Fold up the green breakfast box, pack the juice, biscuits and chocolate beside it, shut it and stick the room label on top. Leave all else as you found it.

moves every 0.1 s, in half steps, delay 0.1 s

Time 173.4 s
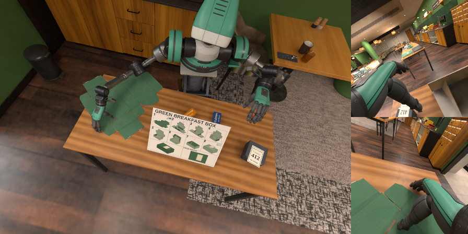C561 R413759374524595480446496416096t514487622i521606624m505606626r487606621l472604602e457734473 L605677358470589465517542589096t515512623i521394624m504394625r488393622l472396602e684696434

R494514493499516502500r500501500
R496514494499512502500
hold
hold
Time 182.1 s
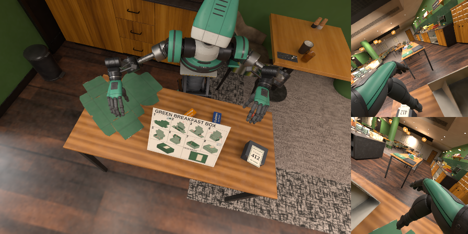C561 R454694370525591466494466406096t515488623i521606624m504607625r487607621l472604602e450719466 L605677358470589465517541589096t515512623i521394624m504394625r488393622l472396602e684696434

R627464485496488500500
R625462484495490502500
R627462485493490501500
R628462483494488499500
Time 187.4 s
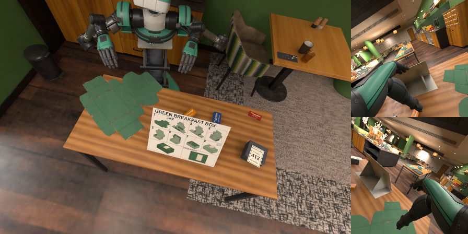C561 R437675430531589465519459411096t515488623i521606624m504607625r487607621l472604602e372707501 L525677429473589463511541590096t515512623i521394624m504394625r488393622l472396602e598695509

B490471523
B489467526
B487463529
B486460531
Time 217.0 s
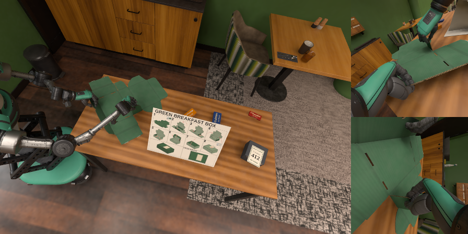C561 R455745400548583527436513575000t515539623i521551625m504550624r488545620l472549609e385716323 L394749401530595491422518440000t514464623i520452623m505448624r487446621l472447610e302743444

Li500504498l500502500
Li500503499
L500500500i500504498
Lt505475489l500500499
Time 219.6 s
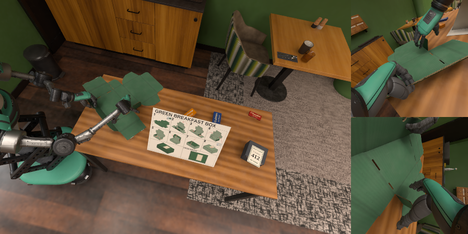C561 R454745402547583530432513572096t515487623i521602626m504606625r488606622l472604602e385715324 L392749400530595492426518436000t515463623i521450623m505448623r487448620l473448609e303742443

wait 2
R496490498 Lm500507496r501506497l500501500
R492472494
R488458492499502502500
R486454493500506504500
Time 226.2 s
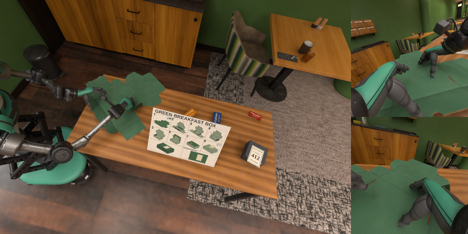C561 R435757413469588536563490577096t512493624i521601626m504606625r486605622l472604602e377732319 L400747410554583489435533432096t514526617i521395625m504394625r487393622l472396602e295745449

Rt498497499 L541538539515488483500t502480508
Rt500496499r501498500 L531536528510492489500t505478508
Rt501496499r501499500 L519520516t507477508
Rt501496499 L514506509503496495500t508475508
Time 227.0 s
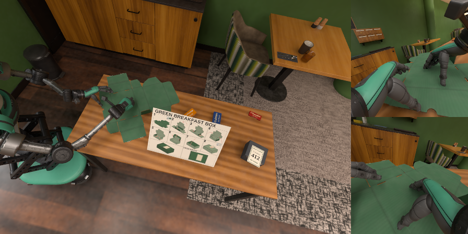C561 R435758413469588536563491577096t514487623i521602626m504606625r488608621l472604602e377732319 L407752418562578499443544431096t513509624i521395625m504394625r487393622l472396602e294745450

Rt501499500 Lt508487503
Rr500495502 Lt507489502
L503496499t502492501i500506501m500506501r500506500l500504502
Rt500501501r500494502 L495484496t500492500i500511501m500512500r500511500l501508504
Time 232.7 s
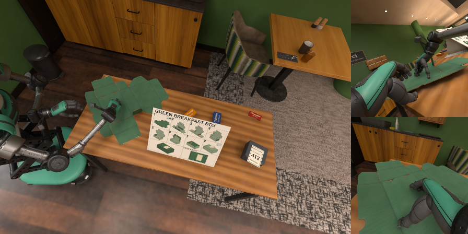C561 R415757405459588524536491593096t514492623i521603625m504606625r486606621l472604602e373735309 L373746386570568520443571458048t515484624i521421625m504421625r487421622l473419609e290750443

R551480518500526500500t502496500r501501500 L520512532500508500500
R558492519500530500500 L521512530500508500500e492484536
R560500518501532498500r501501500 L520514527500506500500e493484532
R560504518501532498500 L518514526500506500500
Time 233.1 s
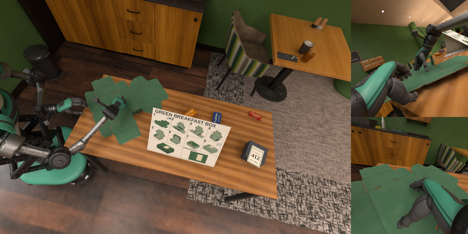C561 R425752409463588531551491585096t515488623i521603625m504606625r487606622l472604602e376733312 L378749393571569515440571462048t515484624i521421625m504421625r487421622l473419609e288747451

R554508517501530498500 L516514523500506500500
R538518514501522498500 L511516519500504500500
R523528509500514500500 L509516513
R510532502 L507518508
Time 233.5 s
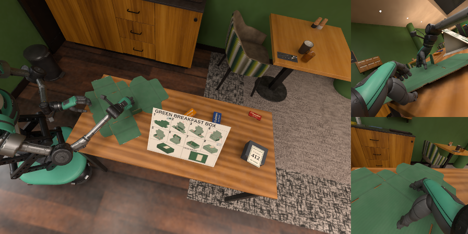C561 R436754412471588538568491573096t515488623i521603625m504606625r488607622l472604602e377732317 L382752398572569513439570464048t515484624i521421625m504421625r487421622l473419609e286745456

R503528499 L504516502
L500510500
Rt499500500r498500500
R497514501 L502502501500502500500
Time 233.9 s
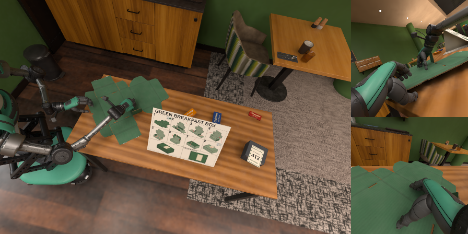C561 R438758413472588539570490571096t516488623i521603625m504606625r489607621l472604602e376733318 L382755399572568513439571464048t515484624i521421625m504421625r487421622l473419609e285745456

hold
Rt498500500
Rr497500501
Lt499501500
R497516501t498500500 Lt499502501
R497520501t498500500
Rr497500500
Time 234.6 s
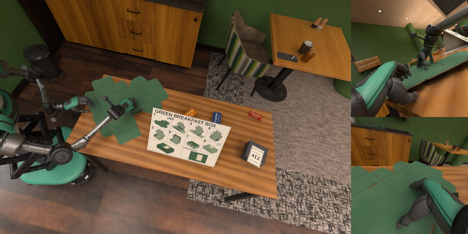C561 R438758413473588540570490571096t516487623i521603625m504606625r489607622l472604602e376733318 L382756399572568512439571465048t515484624i521421625m504421625r487421622l473419609e285745456

Rt497500500r496500500
hold
Rr496500500 Lt499503500
L505500503
Rt497501500 L516500508
Rr496500500 L524500514
L528500516e511490505
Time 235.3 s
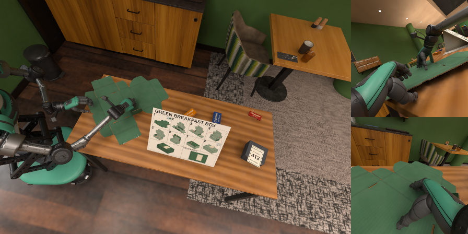C561 R438757413473588540570490571096t516487623i521603625m504606625r488607622l472604602e376733318 L383755399572568512439571465048t515485625i521421625m504421625r487421622l473419609e285745456

L528498516e513490506
L524492514t500502499e511492505
L521486512t500500499e509492504
L521476512496502503500t501498500e510488507
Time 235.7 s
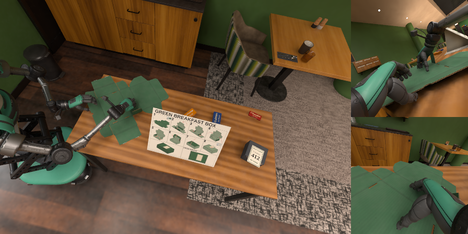C561 R438757413473588539570490571096t515487623i521603625m504606625r488607621l472604602e376733318 L389755403572569512439571465050t514487625i521421625m504421625r487421622l473419609e287743457

Rt497502500 L524472516490502506500e513486510
L530470521485504513500e514482513
L535472523480506519500t500496500e515476516
Rt497502501 L538478523476508522500t500494500e516474517
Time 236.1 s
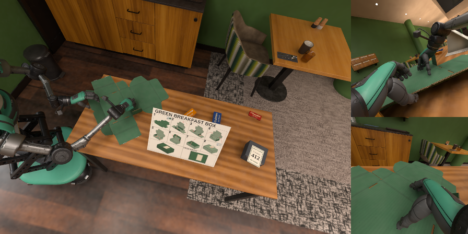C561 R438757413472588539570490571096t515487623i521603625m504606625r487607621l472604602e376733318 L392750405569572508436567462052t515489625i521421625m504421625r487421622l473419609e290740459

L533484520478506518500t501492499
L521490512t502490499
L511496505496500503500t503488499
Rt496501500 L504498502t503487499
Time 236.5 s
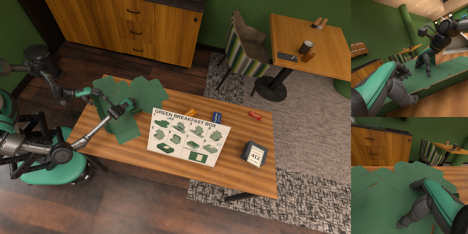C561 R438757413472588539570490571096t516488623i521604625m504606625r487608621l472604602e376733318 L398746408558581493425550456055t513491624i521421625m504421625r487421622l473419609e292736462

Rr498498501 Lt504487499
Lt504487499
Rt496501499 Lt504487499
hold
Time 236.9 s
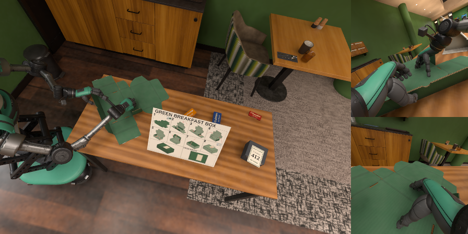C561 R438757413472588539570490571096t516488623i521604625m504606625r487608621l472604602e376733318 L398746409558581493425550456051t514487624i521421625m504421625r487421622l473419609e292736462

Rt495501499 Lt504488500
Rr499497501
Rt496502500
Lt504490499
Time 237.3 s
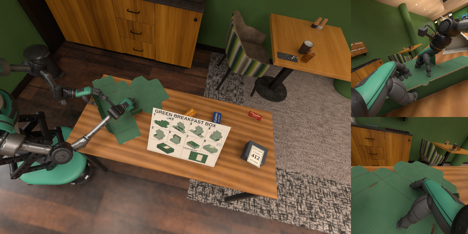C561 R438757413472588539570490571096t516488622i521604625m504606625r487608621l472604602e376733318 L398746409558581493425550456048t514484625i521421625m504421625r487421622l473419609e292736462

Rt496503500
Rt495505500 Lt504491499
Rt495506501r499496501
Lt504492499
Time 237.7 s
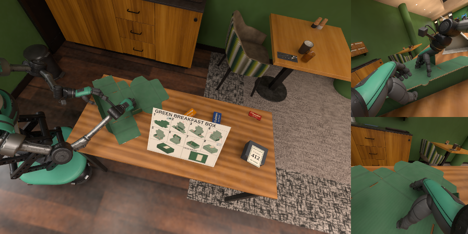C561 R438758413472588539570491571096t516489622i521604625m504606625r487609621l472604602e376733318 L398746408558581493425550456047t515483625i521421625m504421625r487421622l473419609e292736462

hold
Rt496505501r499494501 Lt503493499
hold
Rr499494502
Rr499493502 Lt503494499
Rt496505501
Rr499493502 Lt502494499
hold
Rr499493503 Lt502495499
Rr499492503
Lt501495499
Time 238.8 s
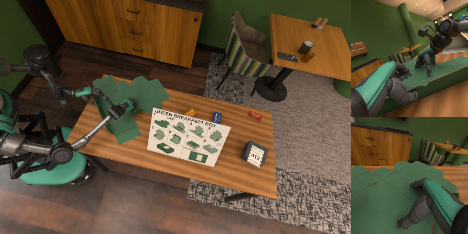C561 R438757413472588539570491571096t517488622i521604625m504606625r488608621l472604602e376733318 L398746409558581493425550456048t516484624i521421625m504421625r487421622l473419609e292736462

hold
Rr499492502
hold
Rr499491502
Lt501494500
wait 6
Lt500494499
Lt500494500
Rr499491502
L504500502
hold
hold
Lt501494499
hold
hold
hold
L504500502
hold
hold
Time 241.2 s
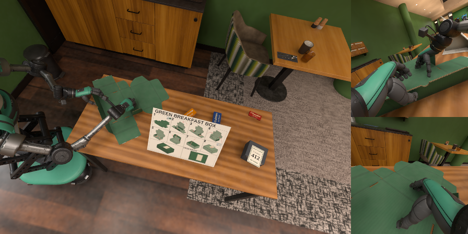C561 R438757413473588539570490571096t517488622i521604625m504606625r487607622l472604602e376733318 L399746408558581493425550456049t515485624i521421625m504421625r487421622l473419609e293736462

hold
hold
Rr498492502
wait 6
L515496511495502502500t501496499i500498500m500498500r500497500l499498500
L528494520490504506500t501503500i500492500m500492500r500492500l499492500
L534494525489504508500t501510500i500487500m500487500r500487500l500491499
L536494526488504507500t501515500i500484500m500484500r500485500l501490497
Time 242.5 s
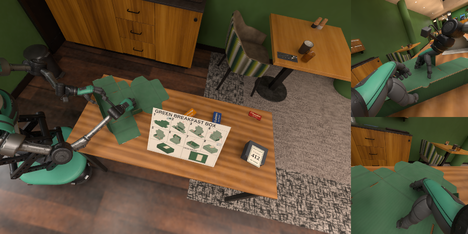C561 R438757413473588539570490571096t517489623i521604625m504606625r487607622l472604602e376733318 L402745411556582488423545456060t515491624i521416625m504416625r487416622l472413610e293735462

L535500528487500505500t501517499i500486501m500483500r500486500l500488495
Rr499493502 L535506528487496505500t501516497i500486499m500485500r500488500l500488495e511490501
L535510528490492502500e512494497
L536512526493490497500t499501500r500493500l499495497e509502491
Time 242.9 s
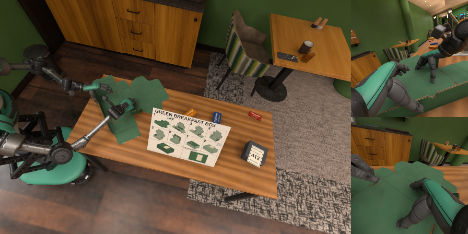C561 R438757413473588539570490571096t517489623i521604625m504606625r487607622l472604602e376733318 L408744415552583480421538451096t518516621i521397625m504396626r487398622l473399604e295733463

L534516525498490490500t498496502e504510487
L533520524504490487500t497492502e502514486
L530530521506492487500t497489503
L527536517t496488503
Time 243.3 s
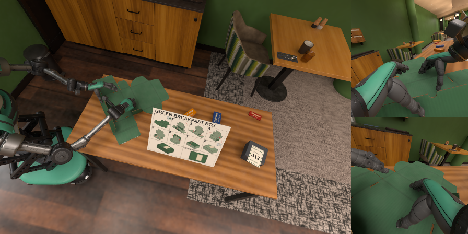C561 R438757413473588539570490571096t517489623i521604625m504606625r487607622l472604602e376733318 L414746420558580482426541446096t518521620i521394624m504394625r487393622l472399604e297733461

L520524514t496489503
L514516513504498497500t495488503
Rr500493501 Lt493488503
L511516510504496497500
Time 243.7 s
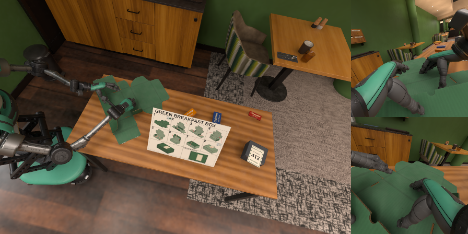C561 R438757413473588539570490571096t516491623i521604625m504606625r487606622l472604602e376733318 L417748421560578483428543446096t519518621i521394624m504394625r487393622l472399604e297734460

Lt492489502
Lt491489502
Rr499496501
Lt491491501
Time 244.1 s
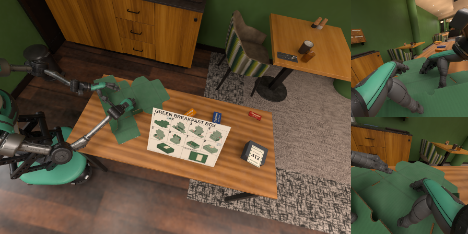C561 R438757413472588539570490571096t516492623i521604625m504606625r488605622l472604602e376733318 L417748421560578483428543446096t517516622i521394624m504394625r487393622l472399604e297734460

Lt491491501
Rr499497501 L509516509t491491501
hold
Rr499498502 Lt491492501
Lt491492501
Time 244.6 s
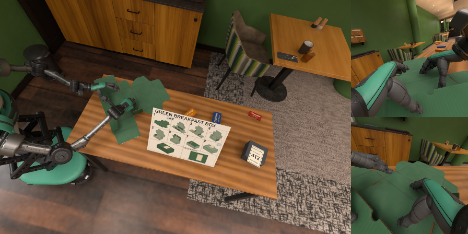C561 R438757413472588539570490571096t516493623i521604625m504606625r488605622l472604602e376733318 L417748421560578483428543445096t516515622i521394624m504394625r487393622l472398604e297734460

Rr499498501
Lt491491501
Rr499499500
Lt490491501
Rr499499500
Rr499499500
Rr499500500
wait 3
Rr499500500
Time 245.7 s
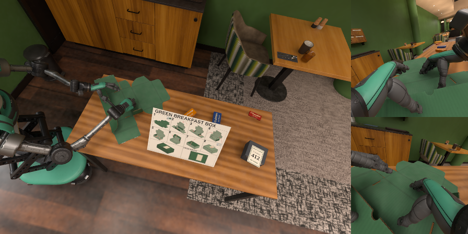C561 R438757413472588539570491571096t516494624i521604625m504606625r487606622l472604602e376733318 L417748421560578483428543445096t515514622i521394624m504394625r487393622l472398604e298735460

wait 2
Rr499500500
Lt492492501
hold
Rr499500500 Lt493493501
hold
Rr499501500 Lt494493501
hold
Lt495493501
hold
Lt496493501
Lt496494500
Rr500500501 Ll500498499
hold
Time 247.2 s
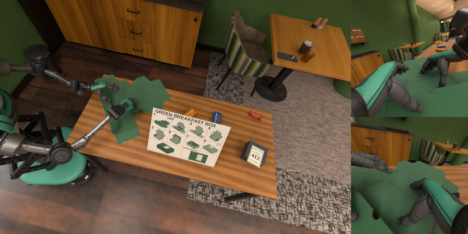C561 R438757413472588539570491571095t516495624i521604625m504606625r487607621l472604602e376732318 L417748421560578483428543445096t516514622i521394624m504394625r487393622l472397603e297734460

Lt499493502
Rr500499500 Lt499494501
L505498504500504504500t495493501
R497522501 L497470496498512514500t496493501
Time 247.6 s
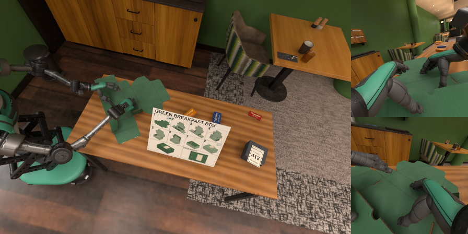C561 R438757413472588539570491571095t516494624i521604625m504606625r488608622l472604602e376732318 L417748422559579483427542446096t517514621i521394624m504394625r487393622l472396602e297734460

Rr499498500 L475458482495516520500t496495501e507462528
L444470464493514523500e496470527
R496500500 L441486470499510521500
R496468500 L461496493506506516500t501501501
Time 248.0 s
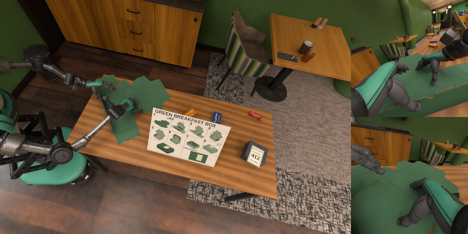C561 R438757413472588539570491571096t517493624i521604625m504606625r488607621l472604602e376732318 L411742417546585474418530451096t513509622i521394624m504394625r487393622l472396602e298728465

R500436500501500498500t498498500 L476500509509504513500t502503501
R500418500t501495500r500501500 L479500512510502511500t502503500
R487420494498500499500t502495500e517472488 L478500514512502512500t501502500
R471426486495502497500 L478502514510502511500
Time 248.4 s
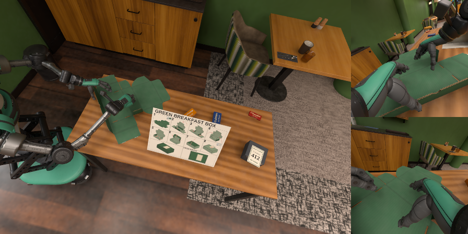C561 R437744413472588538570491571096t513490623i521604625m504606625r487607622l472604602e378729318 L403741418536591479414524456096t515511623i521394624m504394625r487393622l472396602e297725468

R450446474490502498500 L480504515510502511500
R428470466487504496500t501499500 L479504517510502511500
R413492459484504497500 L477506520511502510500
R410504457482504496500 L477508525509502509500
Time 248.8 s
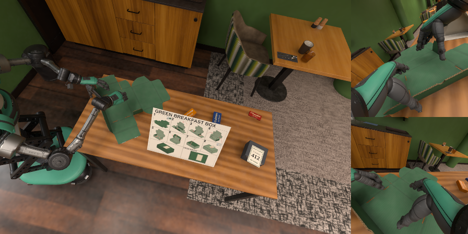C561 R425734406476592532572494569096t515488623i521604625m504606625r487607622l472604602e379727309 L398742422528595486411520459096t515512623i521394624m504394625r487393622l472396602e296723470

R424526464484504497500 L478514527507502508500
R446556474489502499500 L482516529
R469572485493500501500 L484520528503500504500
R488574492 L486520529
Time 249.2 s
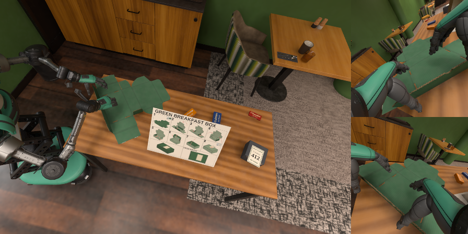C561 R411742399479595523574499568096t515488623i521604625m504606625r487607622l472604602e375729298 L393745428523597490410518460096t515512623i521394624m504394625r487393622l472396602e292722473

R496564498 L489520528e475494515
R500552500 L488520530
R500542500 L488518530
R500536500 L487520527
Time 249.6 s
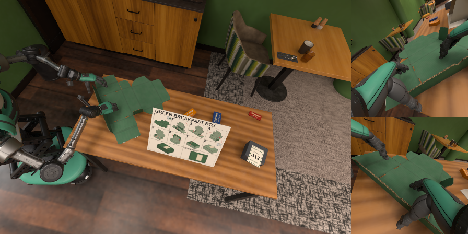C561 R410755399479595522573500568096t515488623i521604625m504606625r487607622l472604602e371732296 L391749435523597490410517460096t515512623i521394624m504394625r487393622l472396602e287722476

R500524500 L491516520
R498514499
Rt499500500m500501500
Rr500499500
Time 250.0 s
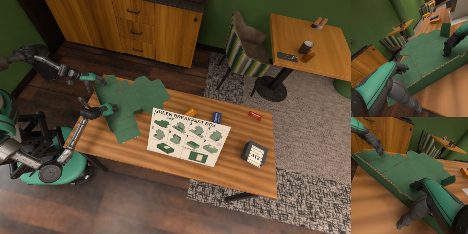C561 R410758399481595524574498568096t515488623i521604625m504606625r488608621l472604602e369734295 L389752438523597490410517460096t515512623i521394624m504394625r487393622l472396602e283722477

hold
L512500512
L527500531500502500500
L541500539497502501500
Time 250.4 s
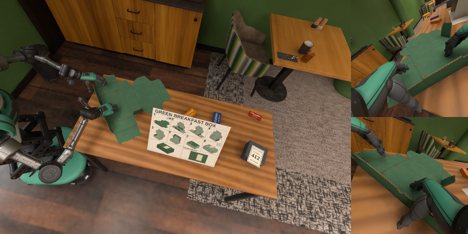C561 R411758399481595524574498568096t515488623i521604625m504606625r488607621l472604602e369734294 L391752440523597490410517461096t515512623i521394624m504394625r487393622l472396602e283722477

L548502538495502502500
Rr499499501 L552504531490502502500
Rm499502501 L555506520488502503500
Rm499501501 L559504506488500503500
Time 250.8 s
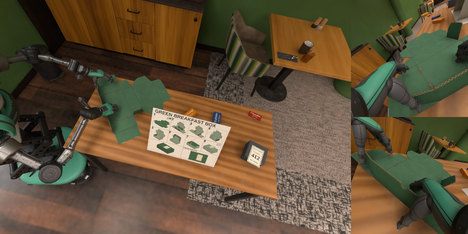C561 R411758399481595524574498568096t515488623i521604625m505607625r488608621l472604602e369734295 L401753447521597485409513462096t515513623i521394624m504394625r487393622l472396602e288721476

Rr499497501 L560504491486500502500t501499500
Rm499496501 L553506477486502502500
Rm500495501r500495501 L548504465488502503500t503497501e544494472
Rm500494501 L539504456488502503500t504496502e539494474
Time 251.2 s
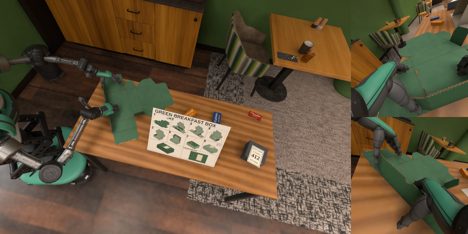C561 R411758399481595524574498567096t515488623i521604625m503611625r487609621l472604602e369734295 L413753444518595474408507462096t513515622i521394624m504394625r487393622l472396602e298721470

Rm501493501r501495502 L529506449488502503500
Rm501492502r501495502 L514506442488502503500t505495502
Rr501494502 L502506441488500501500t505494502
Rm500493502 L489506444491500500500
